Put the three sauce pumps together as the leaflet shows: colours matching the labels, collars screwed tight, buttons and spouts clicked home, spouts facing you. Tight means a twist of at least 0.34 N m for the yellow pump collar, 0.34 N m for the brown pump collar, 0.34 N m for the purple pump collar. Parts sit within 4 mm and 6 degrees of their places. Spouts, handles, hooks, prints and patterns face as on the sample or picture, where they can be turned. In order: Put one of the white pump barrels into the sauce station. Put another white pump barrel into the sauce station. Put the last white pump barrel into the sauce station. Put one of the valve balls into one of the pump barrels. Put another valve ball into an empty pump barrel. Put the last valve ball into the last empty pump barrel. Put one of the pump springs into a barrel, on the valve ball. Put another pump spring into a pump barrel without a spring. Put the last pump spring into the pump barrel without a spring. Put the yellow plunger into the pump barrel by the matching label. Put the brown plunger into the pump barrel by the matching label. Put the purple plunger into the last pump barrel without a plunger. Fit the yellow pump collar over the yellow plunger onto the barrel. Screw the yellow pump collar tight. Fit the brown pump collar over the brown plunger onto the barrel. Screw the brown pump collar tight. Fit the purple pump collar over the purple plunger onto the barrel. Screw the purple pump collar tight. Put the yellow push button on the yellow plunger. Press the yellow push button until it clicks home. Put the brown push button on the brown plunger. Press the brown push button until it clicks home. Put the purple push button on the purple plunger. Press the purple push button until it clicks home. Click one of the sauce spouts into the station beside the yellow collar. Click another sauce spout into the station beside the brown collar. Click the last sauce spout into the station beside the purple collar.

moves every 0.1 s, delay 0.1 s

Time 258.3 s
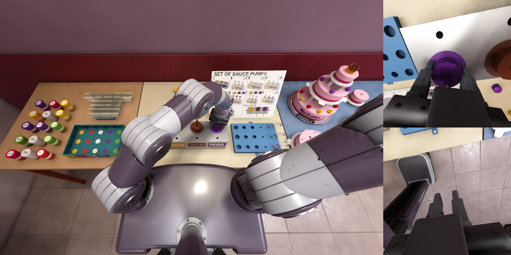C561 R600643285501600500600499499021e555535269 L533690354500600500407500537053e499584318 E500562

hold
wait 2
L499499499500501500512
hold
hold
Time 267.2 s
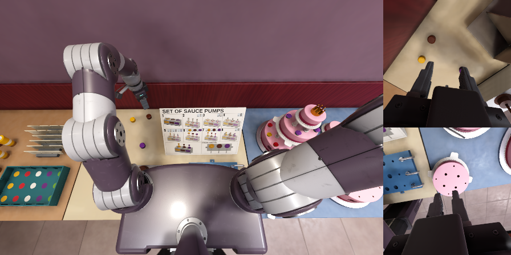C561 R601643285501600500600499499021e555535269 L436664376500600500554500416052e441561325 E500562

L477526503500482500500
L475527504500481500500
L475528504500480500500
L475527503500480500500
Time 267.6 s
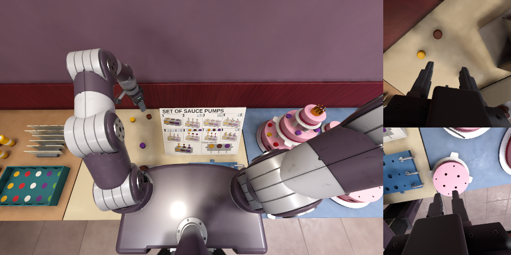C561 R601643284501600500600499499021e556535269 L426675377501600499575499433052e435571330 E500562

L476526502501480501500
L478525502501480501500
L480523503500480501500
L481521503500480500500
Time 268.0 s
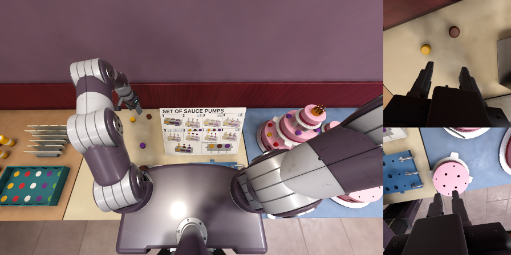C561 R601643285501600500600499499021e556535269 L417686379501600500591499458052e429581333 E500562

L482520502501480500500
L483519502501481501500
L483520502500483501500
L483522502500486500500
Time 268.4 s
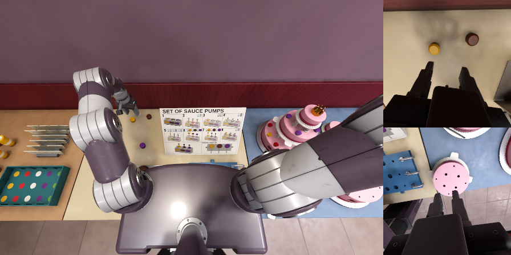C561 R601643285501600500600499499021e556535269 L409695381501600500599499485052e424590335 E500562

L483524502501490500500
L486522502501494501500
L492512501501497501500
L498503499
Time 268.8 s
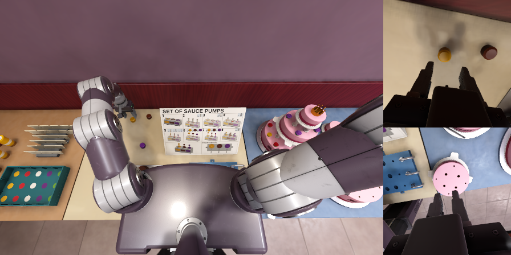C562 R601643284501600500600499499021e556535269 L403705382501600500600499498052e421599336 E500562

L501499499500500500500
L501499499
hold
L500501500
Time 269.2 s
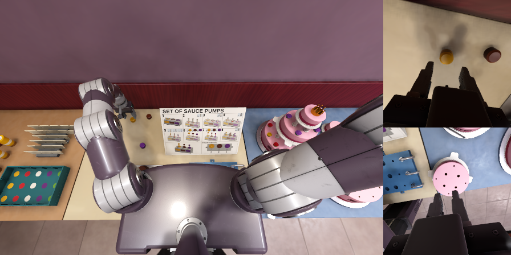C561 R601643285501600500600499499021e556535269 L403705382501600500600499499052e420599336 E500562

L499509502
L499517504
L499522504
L500523502
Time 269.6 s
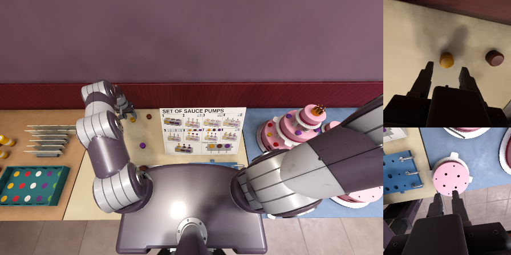C561 R601643285501600500600499499021e556535269 L402710384501600499600499499052e420607337 E500562

L500519500
L500513499
hold
L500501499
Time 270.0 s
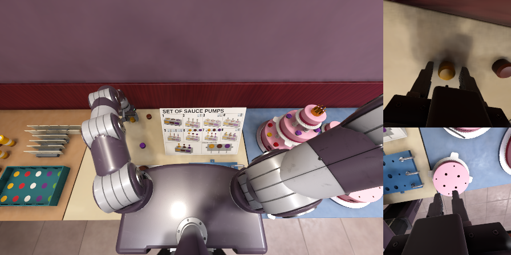C562 R601643284501600500600499499021e556535269 L402718384501600499600499499052e420613337 E500562

hold
hold
L501499499500500500470
hold
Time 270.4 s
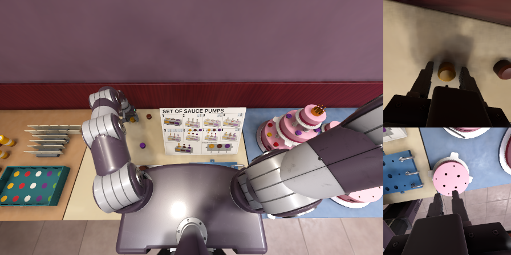C561 R601643285501600500600499499021e556535269 L402718384501600500600499499050e420613337 E500562

L500499499
hold
L500497498
L501490494
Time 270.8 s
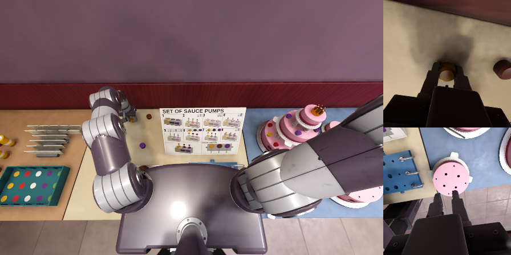C561 R601643284501600500600499499021e556535269 L402718384501600500600499499031e420613337 E500562

L501482487
L502474475
L503469463500500500500
L504467456
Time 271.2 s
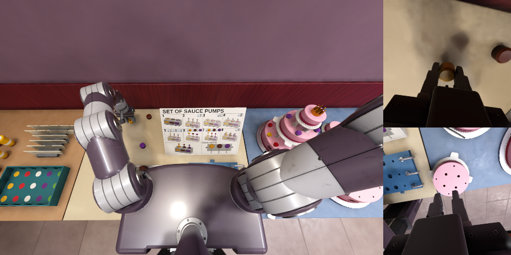C562 R601643284501600500600499499021e556535268 L403709374500600501600500499031e419597334 E500562

L504468454
L505469454
L504469454
L504470453
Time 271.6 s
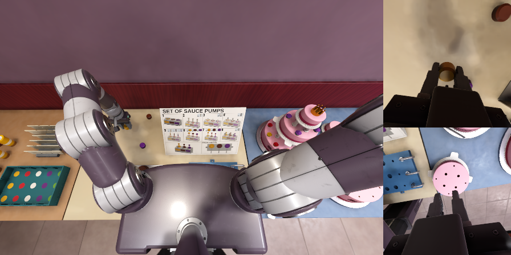C561 R601643285501600500600499499021e556535269 L404696356500600501600500499031e419578325 E500562

L504470453
L505470453
L505470453
L504470453
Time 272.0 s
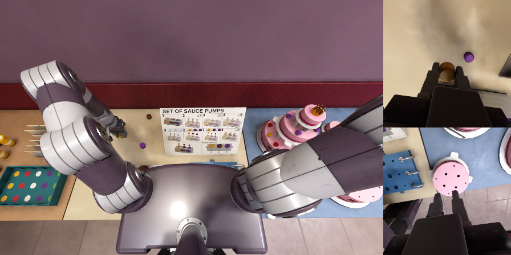C561 R601643285501600500600499499021e556535269 L405683337500600501600500499031e420563312 E500562

L504470454
L504471454
L504471454
L504470454
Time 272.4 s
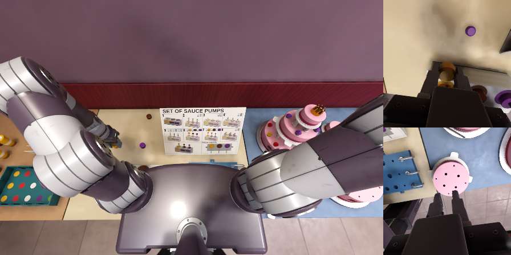C561 R601643285501600500600499499021e556535269 L407671317500600501600500499031e423550297 E500562

L504471454
Re500501500 L504472453499500500500e518476463
Re500502500 L504475454e518477466
L503482463
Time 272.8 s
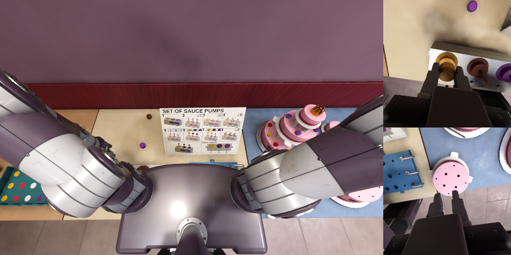C561 R601644285501600500600499499021e555536269 L408660298500600502600500499031e431540280 E500562

L502491474
L501496487
L500499496
hold
